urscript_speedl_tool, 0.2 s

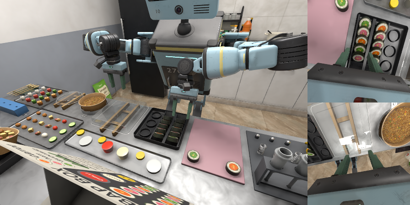R -198 320 670, 0 100 -1, -92 0 40, 56. L 102 399 512, -15 93 -35, -92 0 39, 53. Base. Camera 1273, -3 54 84, 100 5 0

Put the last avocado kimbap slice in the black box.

speedl(in_tool([0.000, 0.000, 0.000, 0.00, 0.00, 0.00]), a=5) # right
rq_move(126) # right
speedl(in_tool([0.132, -0.073, 0.039, 0.01, -0.54, 0.00]), a=5) # left
rq_move(132) # left
set_base([0.000, 0.000, 0.00])
